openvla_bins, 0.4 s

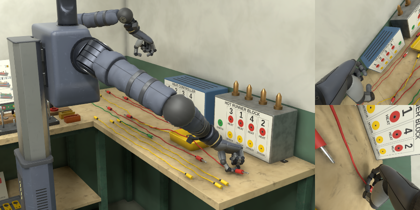R 288 249 1536, 31 94 -15, 81 -18 56, 0, tips 18 38 107, 20 52 108, 7 44 67, -10 42 59, -21 41 54. L -65 -231 2014, -10 92 38, -93 5 -36, 15, tips 17 -25 106, 18 -66 106, 6 -44 74, -10 -40 66, -21 -39 59. Base. Camera 1542, 0 -96 -29

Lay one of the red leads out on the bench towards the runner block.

128 128 128 128 128 128 0 128 131 126 128 126 127 128 129 127 128 128 128 128 128 128 116 201 168 136 137 141 0 129 119 126 129 132 126 128 128 128 128 128 126 128 128 128 128 128 128
